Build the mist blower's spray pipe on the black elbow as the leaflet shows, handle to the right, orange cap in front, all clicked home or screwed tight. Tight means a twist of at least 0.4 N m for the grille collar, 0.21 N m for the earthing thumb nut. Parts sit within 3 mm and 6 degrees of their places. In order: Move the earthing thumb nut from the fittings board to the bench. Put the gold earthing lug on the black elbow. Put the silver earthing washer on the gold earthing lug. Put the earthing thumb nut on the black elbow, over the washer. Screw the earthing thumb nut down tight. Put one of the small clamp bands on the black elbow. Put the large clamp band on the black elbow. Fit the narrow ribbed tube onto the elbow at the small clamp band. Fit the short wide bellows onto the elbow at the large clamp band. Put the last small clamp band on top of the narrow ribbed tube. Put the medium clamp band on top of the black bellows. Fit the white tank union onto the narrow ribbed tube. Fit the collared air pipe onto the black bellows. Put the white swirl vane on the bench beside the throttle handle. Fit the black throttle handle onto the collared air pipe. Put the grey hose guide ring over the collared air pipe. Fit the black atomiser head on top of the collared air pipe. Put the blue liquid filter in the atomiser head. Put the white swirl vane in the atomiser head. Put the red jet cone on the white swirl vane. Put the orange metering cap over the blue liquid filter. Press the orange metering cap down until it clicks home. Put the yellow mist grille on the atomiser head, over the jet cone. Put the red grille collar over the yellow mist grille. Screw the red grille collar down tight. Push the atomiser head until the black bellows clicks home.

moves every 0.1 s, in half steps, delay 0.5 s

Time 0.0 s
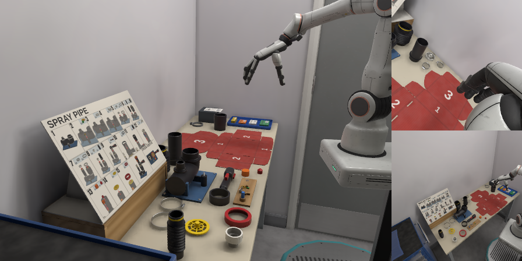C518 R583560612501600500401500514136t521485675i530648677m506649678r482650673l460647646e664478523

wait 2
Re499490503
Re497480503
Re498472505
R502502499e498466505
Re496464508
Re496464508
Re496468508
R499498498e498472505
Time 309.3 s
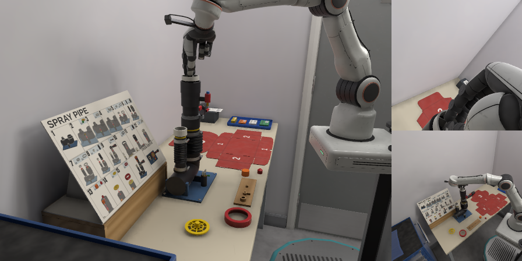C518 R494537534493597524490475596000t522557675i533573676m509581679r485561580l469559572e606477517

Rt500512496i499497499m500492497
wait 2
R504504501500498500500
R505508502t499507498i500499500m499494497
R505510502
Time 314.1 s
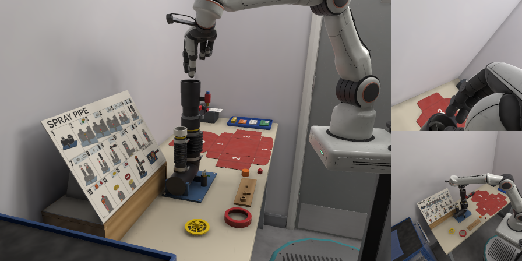C518 R497535535493597524490475596022t521545677i534588678m509589678r486557594l469556584e609475518

R588582519494518496500
R583592519496518495500
R583590517497518497500
R578588516495518498500
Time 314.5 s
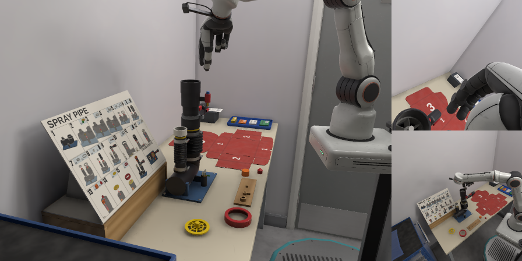C518 R512531537494597522497478597029t521542677i534591678m509592678r486557594l469556584e620470522

R578590516495516498500
R573596514495516498500
R564598513495518498500
R553606512495518498500
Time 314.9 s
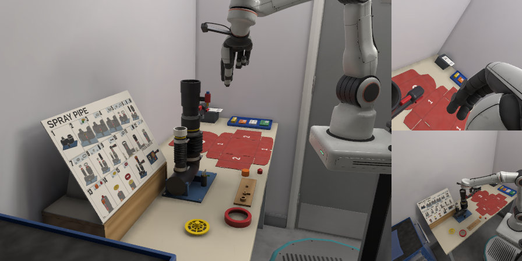C518 R532547540498598519510482598029t521541677i534591678m509592678r486557594l469556584e631467525

R546610511494516500500
R544610510494516500500
R539606509496516499500
R539610509496516499500
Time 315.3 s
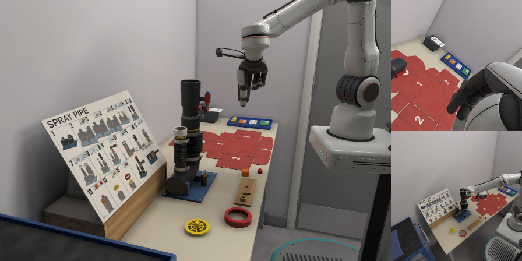C518 R550571543501599515523485596029t521541677i534591678m509592678r486557594l469556584e634466527

R539610509494516500500
R537596508494514500500
R532584505494510502500
R520564503496506501500
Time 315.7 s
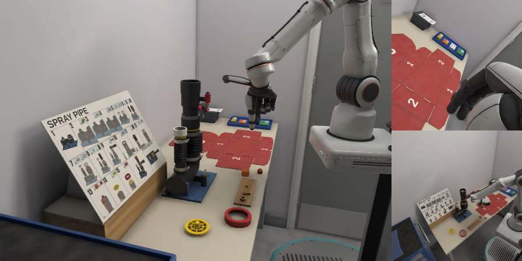C518 R559592545502599511534488593029t521541677i534591678m509592678r486557594l469556584e628467525

R510544503
R503522503
hold
hold
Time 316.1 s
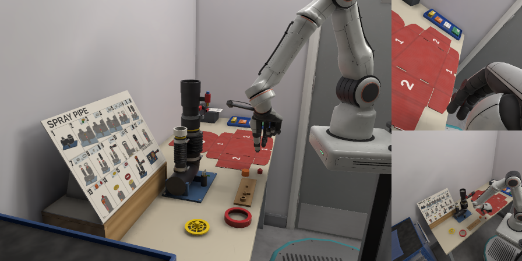C518 R567616546504600508545491589029t521541677i534591678m509592678r486557594l469556584e614472523

hold
hold
hold
R500500500
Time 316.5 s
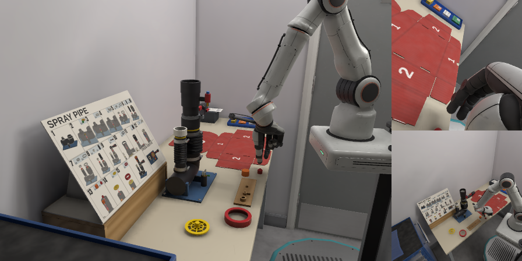C518 R569627547503600507547493588029t521541677i534591678m509592678r486557594l469556584e607476521

hold
R500500500500502500500
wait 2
R500516500
R499536498
R499544498
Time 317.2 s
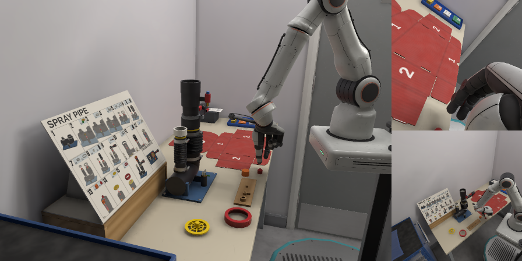C518 R569627547503600506547493588029t521541677i534591678m509592678r486557594l469556584e607476521

R499544498
R500538500
R501530502
R501516502
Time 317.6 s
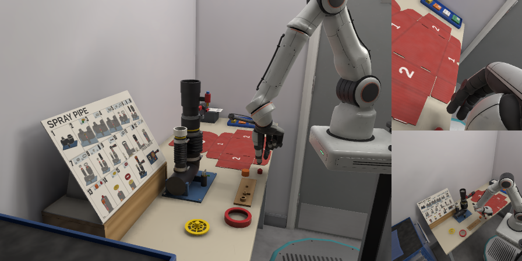C518 R569628546503600506548493588029t521541677i534591678m509592678r486557594l469556584e605477521

hold
hold
Rt500503500i500497500m500497500
Rt500506500i500495500m500495500
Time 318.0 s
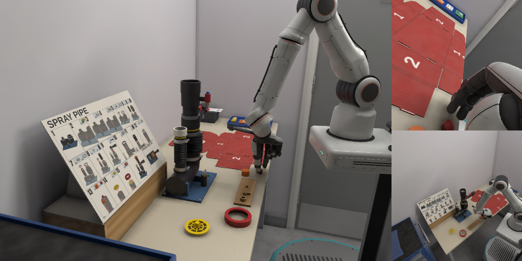C518 R569638546504600507548492588029t521541677i534591678m509592678r486557594l469556584e597483519

Ri500495500m500495500
Rt500505500i500494500m500495500
Rt500505500i500494500m500495500
Rt500505500i500494500m500495500
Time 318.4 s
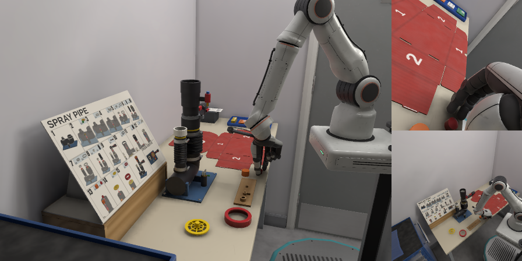C518 R569640546503600506548493588029t521541677i534591678m509592678r486557594l469556584e596484519

Rt500500499m500499500
Rt500506498i499498499m500498499r500500499
Rt501511496i498496498m500496497r500500496l501500497
Rt501513496m500495497l501501496
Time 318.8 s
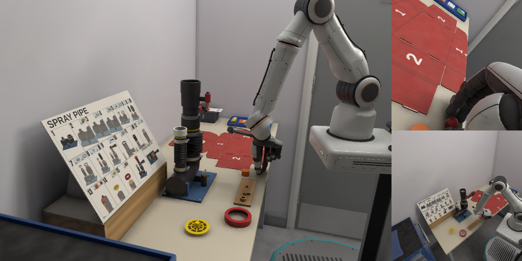C518 R569640546503600506548493588016t521547677i534584678m509586678r486557594l469556584e596484519

Rt501510497m500496498r500500496
Rt501509498r500500496l501501496
R502496499r500500496
R502484499m499495498r500501496l501501497
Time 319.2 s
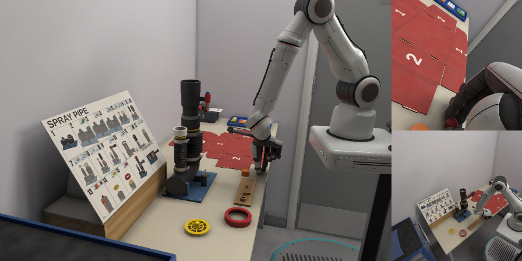C518 R569640546503600506548493588014t521548677i534582678m509584678r486557593l469556584e596484519

R501468502r500501496l500501497
R501462502t501510497r500501496l500501497
R503466501r499501496l500501497
R503480501t501511497i499494498l500501497
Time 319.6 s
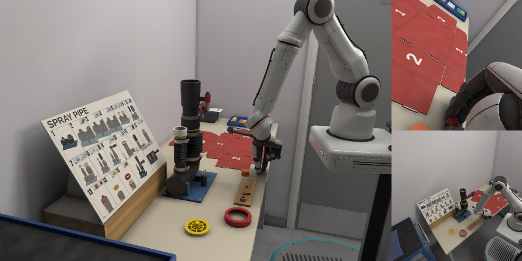C518 R569640546503600506548493588013t521549676i533582678m509584678r486557587l470557579e595484519

Rr499502498
Rm500494498
Rr500502499
R500494500
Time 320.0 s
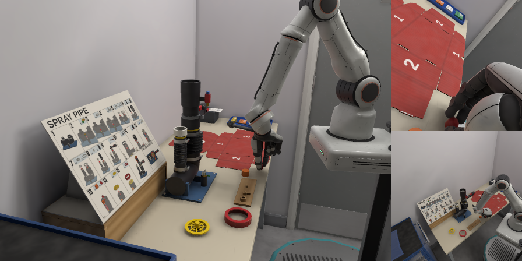C518 R568634546503600506548493588013t521549676i533582678m508584678r486558583l470558575e600481520

R497476499500498500500
R491452499500496500500
R482424498500492500500
R473404497501490502500t501512497
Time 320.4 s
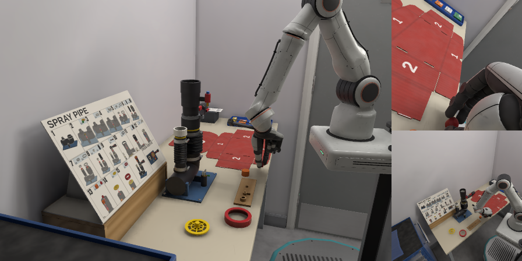C518 R569633546503600506548493588012t521549676i534582678m509584678r486560580l469559572e602479520

R467392497501488502500
R464382496502486499500
R464382494502486499500
R461380493503488501500
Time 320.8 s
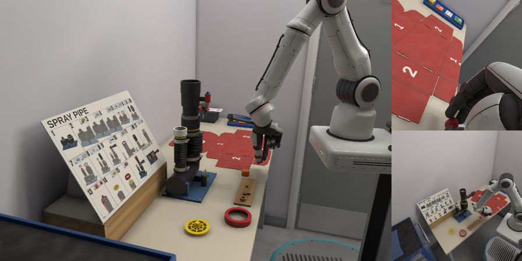C518 R567625546503600506546493589012t521549676i534582678m509584678r486561580l469559572e606477521

R460380495503486501500
R457384494502486499500
R449384493501486502500
R440392492501486502500
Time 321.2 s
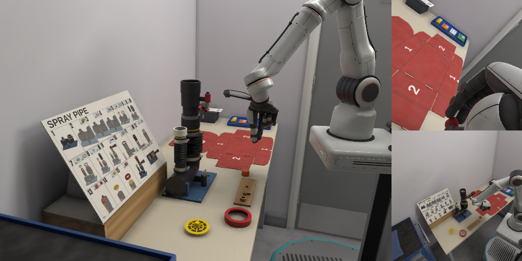C518 R560601545502600507537493593012t521550677i534582678m509584678r486561580l469559572e622469524

R428396490503486501500
R421402488503486501500
R419406489503486501500
R417406490501486502500
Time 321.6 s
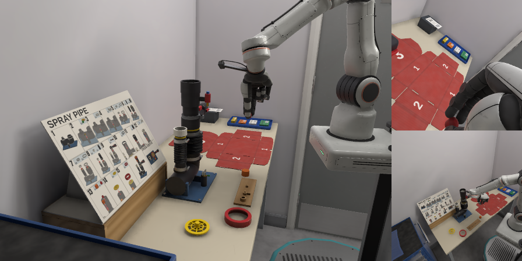C518 R549572543500600508527493596012t521550677i534582678m509584678r486561580l469559572e635465527

R416406490501486502500
R413412489501486502500
R403442486501486504500
R393474486501484504500
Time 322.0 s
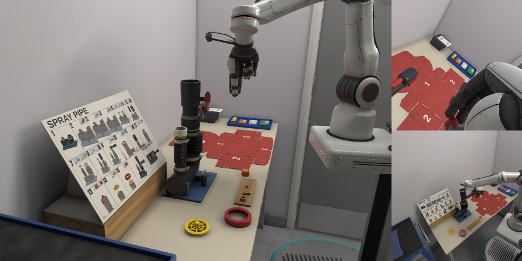C518 R535553541499600509518492598012t521550677i534582678m509584678r486561580l469559572e633466527

R397512486501486504500
R415536488499490504500
R449546493499492504500
R480542499
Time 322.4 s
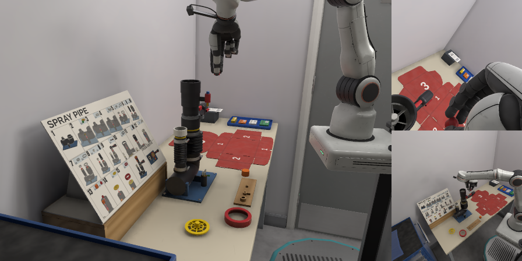C518 R514533538498600509507491599012t521550677i534582678m509584678r486561580l469559572e618471523

R498526501
hold
hold
hold
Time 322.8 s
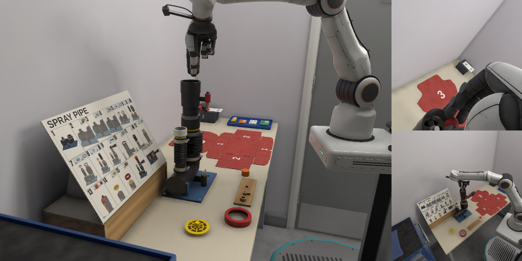C518 R496537535498600509500491600012t521550677i534582678m509584678r486561580l469559572e605477520

R499502503499500496500
R499506503495500491500
R499510503
R501510502
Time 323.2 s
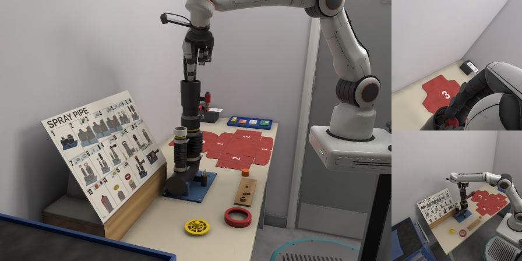C518 R495542535496600509498491600012t521550677i534582678m509584678r486561580l469559572e604478520

R505510502500500500500
R503510503
Rt500511497
R503506501
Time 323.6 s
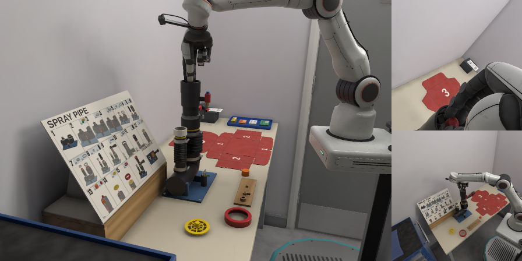C518 R494543535500600507498493600012t521550677i534582678m509584678r486561580l469559572e602480520

hold
hold
R503504501
R503502503
R506502504
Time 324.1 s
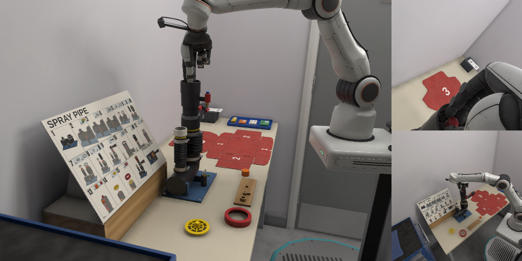C518 R494545535500600507498493600012t521550677i534582678m509584678r486561580l469559572e601480520

hold
R506504504
R504506505
hold
R503508503
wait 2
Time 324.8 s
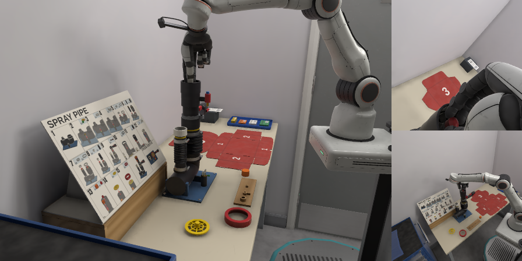C518 R494545535500600507498493600012t521549677i534582678m509583678r486561580l469559572e601480520

R503506501t500506498i500497499m500498499
R502506499t499500500i500499500m500501500
Rt500499500i500501500
Rt500498500i499502500m500502500
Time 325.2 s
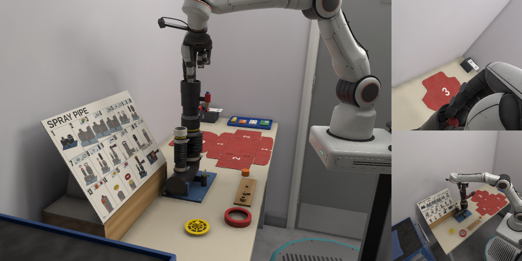C518 R494545535500600507498493600012t521549677i534582678m509583678r486561580l469559572e601480520

R503504501t500497500i500502499m500503500
R503500501t500495500i500503499m500504500
R503498501t500493501i500504500m500506501
R503494501t500492501m500506502
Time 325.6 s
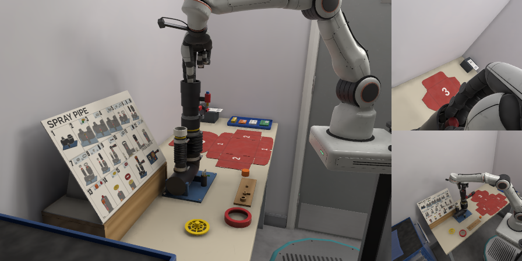C518 R494545535500600507498493600012t521549677i534583678m509583677r486561580l469559572e601480520

R503490501t500491501m500506502
R503486501t500491502m500506502
R503476501t500491502i500503501
R502468499t501491502r501500500l499500500
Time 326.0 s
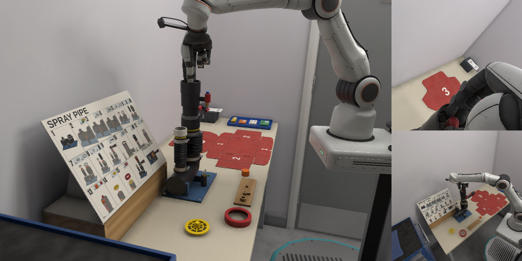C518 R494545535500600507498493600015t521549676i534585677m509585676r486561580l469559572e601480520

R502466499t501493501m500499500
R503474501t500501500m500496499r500499502l500499502
R503482503t500505499r500498506l502496504
Rt500506499r499498505l501499506
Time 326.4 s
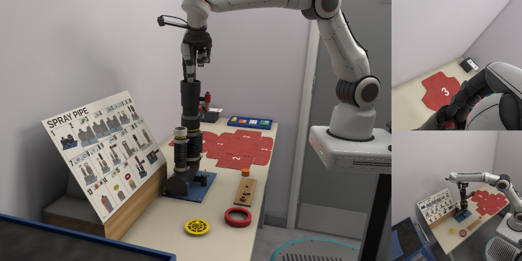C518 R494543535500600507498493600020t520546676i533587678m509589678r486561580l469559572e601480520

Rr499498509l501499504
Rl501499507
Rr500499506
Rl501499505
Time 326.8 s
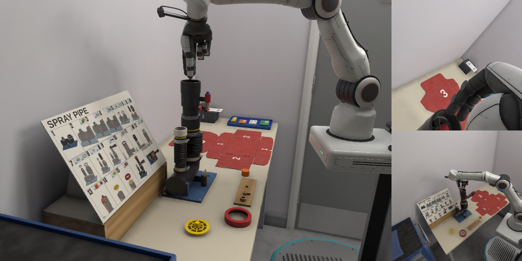C518 R494537535500600507498493600027t521541677i533589678m509589678r487559582l469557574e601480520

Rr500500502l500500502
R503498503
hold
hold
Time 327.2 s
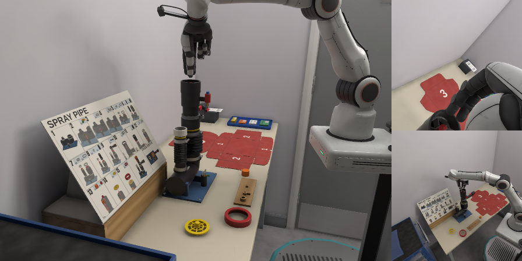C518 R494537535500600507498493600023t521544677i533589678m509588678r486557591l470556581e601480520

hold
R516482503t500495500i500505500m500506500
R534468505t500491500i500509500m500509500
R563462509500498500500
R585474512500496500500t500496500
R590514512
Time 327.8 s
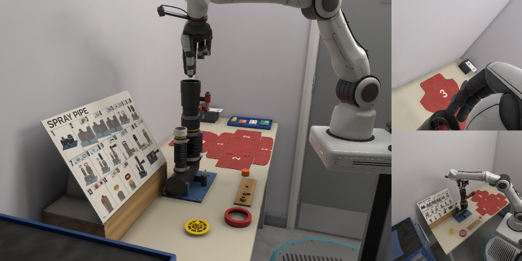C518 R494537535500600507498493600023t521544677i533589678m509588678r486557594l470555584e601480520

R583562512499498498500
R567596509499496498500
R556606507
R551610507499498498500
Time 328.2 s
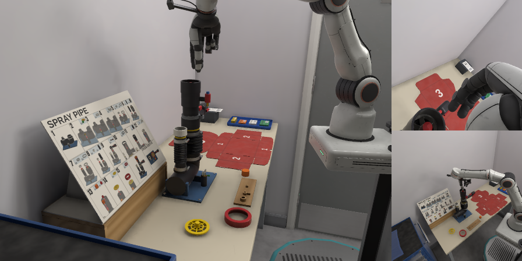C518 R504531536500600507497493600040t521536677i533597678m509597678r486557594l470555584e608475521

R550610507499498498500
R551610507497498499500
R551608507498498501500
R550610507500498500500
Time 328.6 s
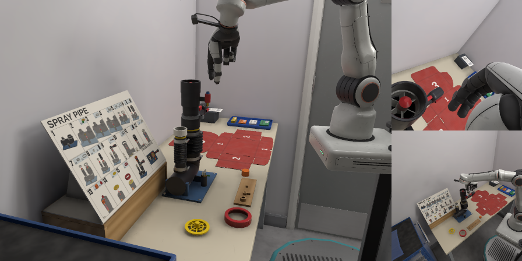C518 R520546538499600506494494600040t521536677i533598678m509597678r486557594l470555584e626468525

R549610506500498500500
R550610507498496501500
R551610507
R550606507500498500500
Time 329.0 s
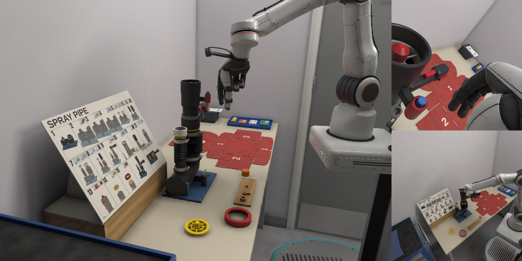C518 R530570539500600505492495600040t521536677i533598678m509597678r486557594l470555584e630467526

R550606507500498500500
R545600507498496501500
R538586505
R525564504
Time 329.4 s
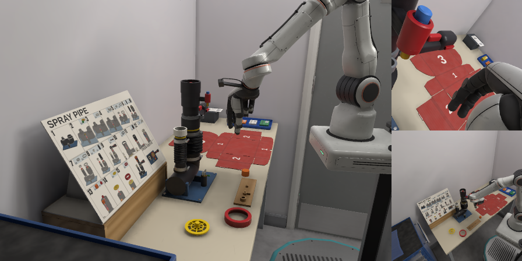C518 R541595540499600505489495599040t521536677i533598678m509597678r486557594l470555584e628467525

R513546502
R505524502
hold
R501498502
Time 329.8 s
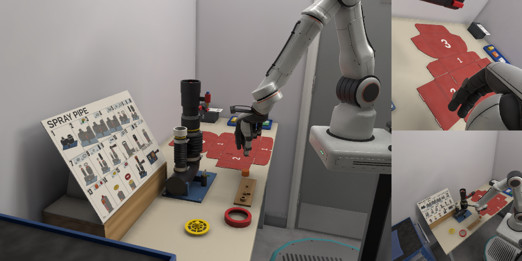C518 R550618541499600505487495599041t521536677i533598678m509597678r486557594l470555584e619470522

hold
hold
hold
hold
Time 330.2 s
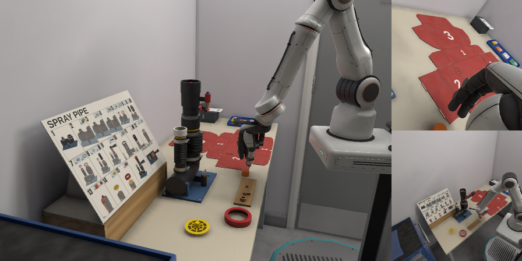C518 R553627541499600504487495599041t521536677i533598678m509597678r486557594l470555584e611474520

R500498500
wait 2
R501500502
hold
R501510502
R502528499
R502542499
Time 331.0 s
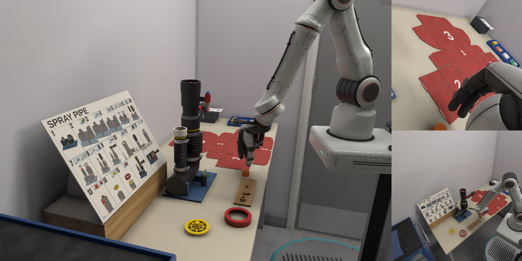C518 R552627541499600504487496599041t521536677i533598678m509597678r486557594l470555584e611474520

R502546499
R503544501
R501538502500500500500
R501526502
R503510501
